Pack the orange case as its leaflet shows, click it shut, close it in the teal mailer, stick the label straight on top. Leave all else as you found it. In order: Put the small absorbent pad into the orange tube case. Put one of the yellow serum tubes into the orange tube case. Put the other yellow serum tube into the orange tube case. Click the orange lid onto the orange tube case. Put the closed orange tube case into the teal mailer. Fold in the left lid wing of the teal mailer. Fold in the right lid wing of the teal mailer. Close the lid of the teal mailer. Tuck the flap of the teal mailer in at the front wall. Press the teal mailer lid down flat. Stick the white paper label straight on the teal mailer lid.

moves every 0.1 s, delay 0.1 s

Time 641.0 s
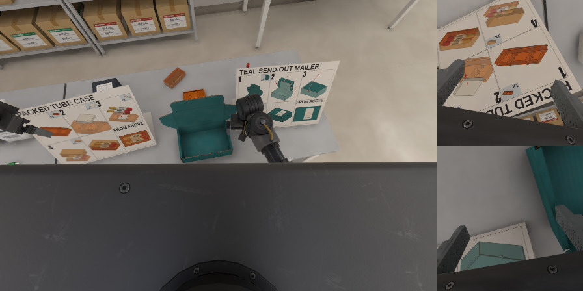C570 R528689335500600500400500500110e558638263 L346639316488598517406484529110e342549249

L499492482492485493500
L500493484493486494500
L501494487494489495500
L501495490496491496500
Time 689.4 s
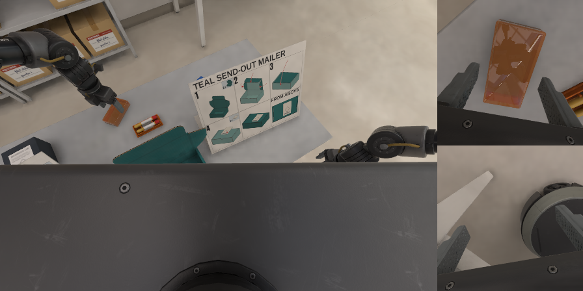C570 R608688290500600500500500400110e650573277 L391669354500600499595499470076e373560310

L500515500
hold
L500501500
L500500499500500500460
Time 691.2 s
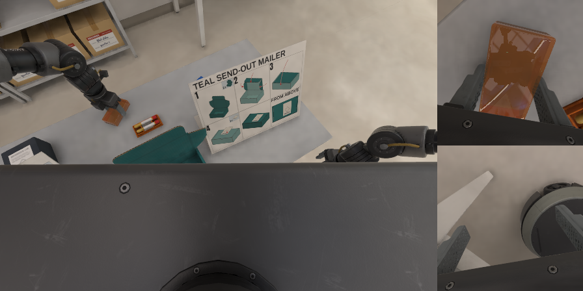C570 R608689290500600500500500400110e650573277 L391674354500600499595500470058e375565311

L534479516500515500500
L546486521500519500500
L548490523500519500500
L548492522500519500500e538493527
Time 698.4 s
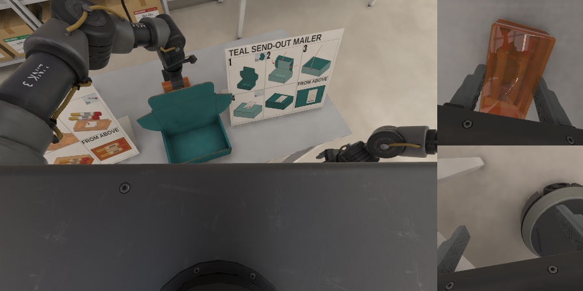C570 R608688290500600500500500400110e650573277 L454671383488598512532515407058e435567333

L497502503492499498500
L498503502491500497500
L498503502492499497500e532521492
L499501502496500496500e519517495
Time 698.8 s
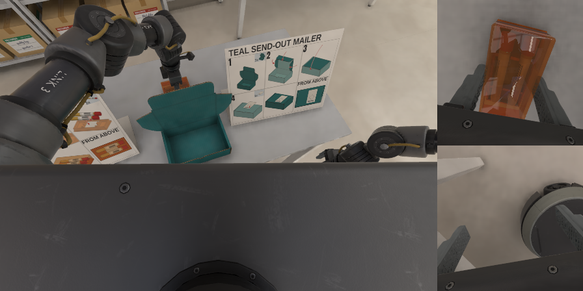C570 R608688290500600500500500400110e650573277 L453672384491600501533504406058e442571332

L499500500499500497500
L497501499500500497500
L497502499501500496500
L498502500501500496500
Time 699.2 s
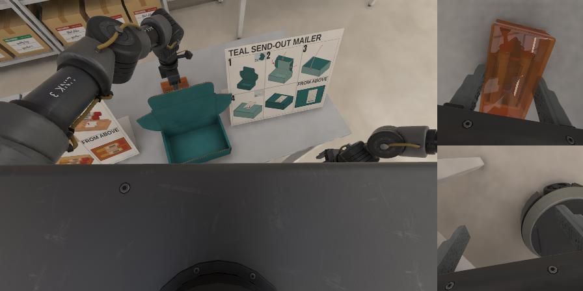C570 R608688290500600500500500400110e650573277 L452673384495600499534500406058e445575331

L498502500501500496500
L499506500
L499510500
L501513500
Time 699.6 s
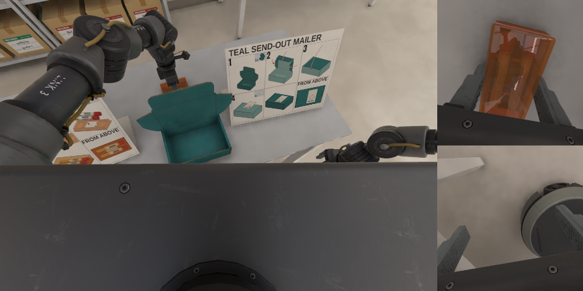C570 R608688290500600500500500400110e650573277 L452675384500600499534500406058e440575331

L500513500
L500513500
hold
hold
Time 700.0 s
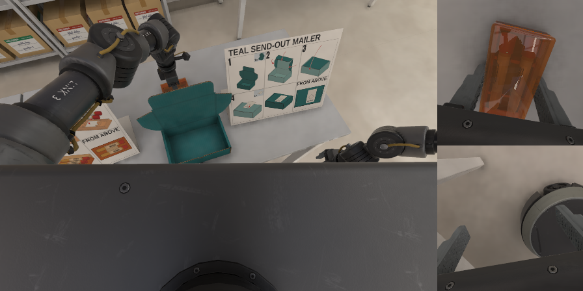C570 R608689291500600500500500400110e650573278 L451675386500600500534500406058e444578331

hold
L500502499
L500489498
L501474495
L502460491
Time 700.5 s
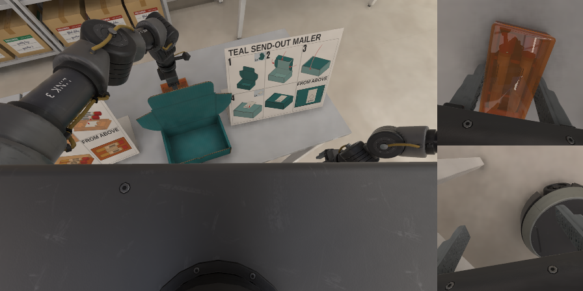C570 R608688290500600500500500400110e650573277 L452674384499600499533500406058e440575331

L504452480
L506449471
L507448468
L507449467e467462497
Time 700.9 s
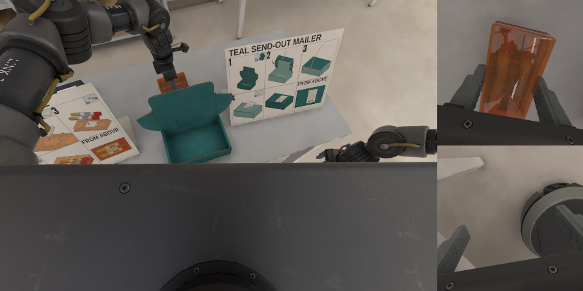C570 R608688290500600500500500400110e650573277 L453658378500600500534501406058e422562334

L507450468499501499500e475457498
Re500501500 L508449467e482451497
L508449465e486449495
L507448465e491446493
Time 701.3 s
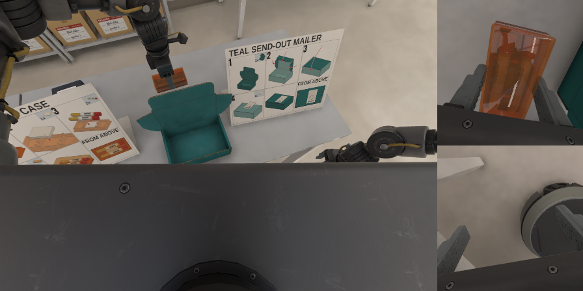C570 R608688290500600500500500400110e650573276 L456639366501600501533500405058e411546332

L507450466e494452492
L506449467499500501500e496452490
L507449467e497452488
L507450466e498454486
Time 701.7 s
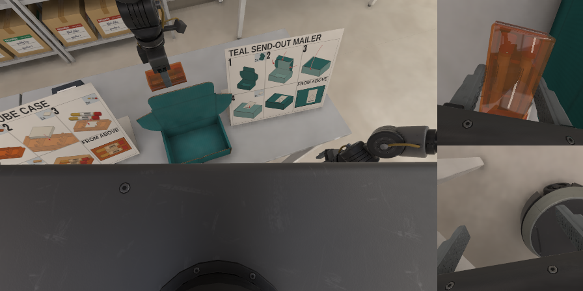C570 R608688290500600500500500400110e650573277 L459620353501600501533500405058e408527329

L510452463
L512458460499500500500e502461485
L518474456e511467490
L523492452499501500500e520480497
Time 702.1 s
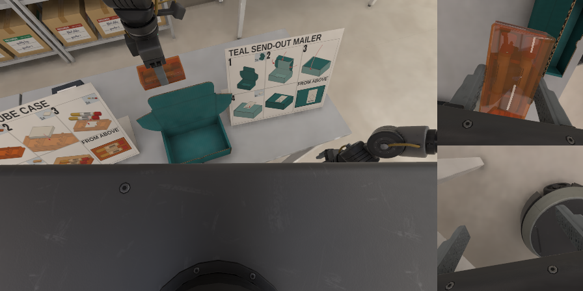C570 R608688290500600500500500400110e650573277 L462602340500600501532501405058e407511324

L528512451e529498508
L528525455e535511514
L528533458
L526537462
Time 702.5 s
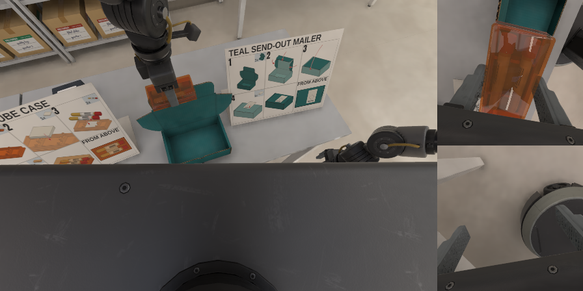C570 R608688290500600500500500400110e650573277 L472604322500600501532501405058e417508325

L522544469
L517551478
L509556492
L503557503
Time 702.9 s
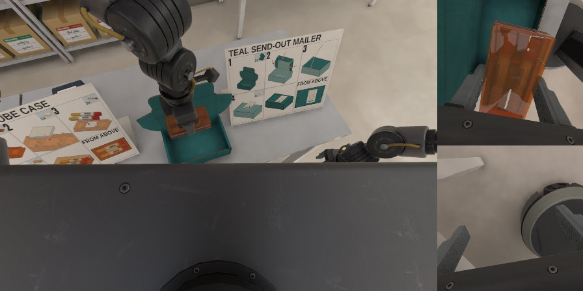C570 R608689290500600500500500400110e650573277 L480620310500600500532500405058e432521332

L498558509500501500500
L496556510
L496547510
L497535508
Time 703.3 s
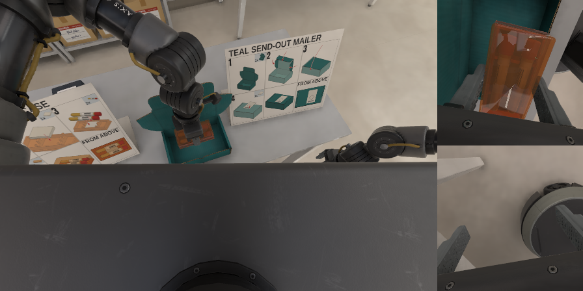C570 R608689290500600500500500400110e650573276 L481642311500600499531499405058e435542335

L498519505
L499507502
hold
hold
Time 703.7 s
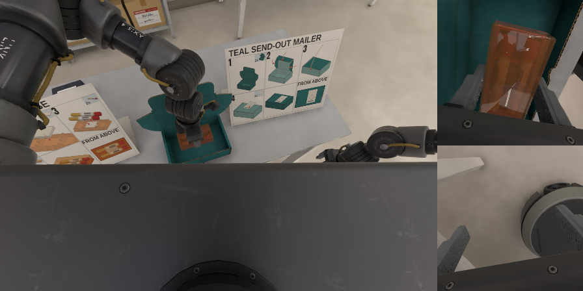C570 R608689290500600500500500400110e650573276 L480652314500600500531500405058e434550335

L500510500
L500522500
L500536500500499500500
L500541500
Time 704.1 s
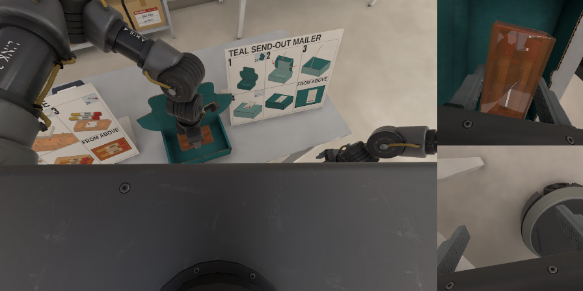C570 R608689290500600500500500400110e650573277 L480656314500600500531500405058e434554335

L500538500
L500529500
L500520500
L500515499500500499514
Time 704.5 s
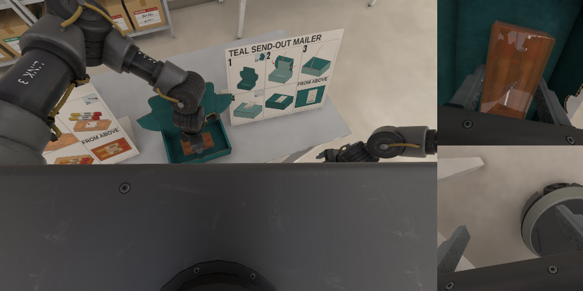C570 R608689290500600500500500400110e650573277 L481670314500600500531500405058e434566333

L500508500
hold
hold
hold
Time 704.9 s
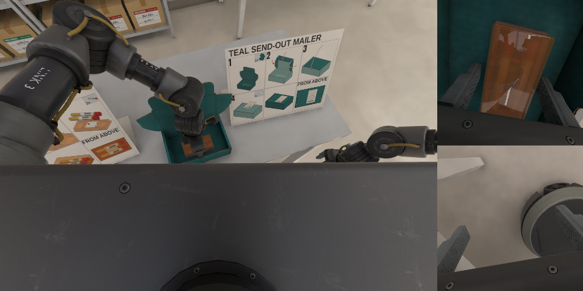C570 R608689290500600500500500400110e650573277 L480674314500600500531500405072e434569333

hold
L500486500
L500471500
L500454499
L501446496500500501476e503455507
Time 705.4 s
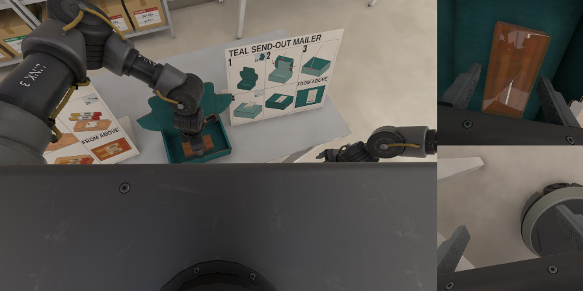C570 R608689290500600500500500400110e650573276 L481669314501600500531500405072e433565333

L504441492500501501500e510449505
L506440487500502501460
L507441484499502501462
L506441485499502501500
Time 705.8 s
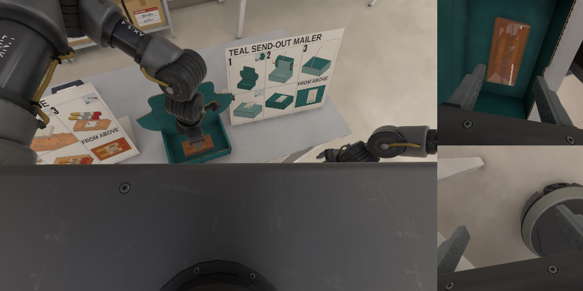C570 R608688290500600500500500400110e650573276 L482647311500600501530500405054e435547336

L501441491499502501500
L495441500499502501500
L486444513500502501500e475446487
L479450523500502501500
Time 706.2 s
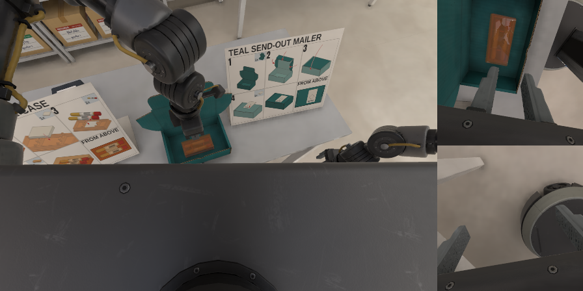C570 R608688290500600500500500400110e650573277 L482624308499600500528500404030e435527334

L473454531499502501500
L470459535499502501500
L470466541499502501500
L470475546500502501500
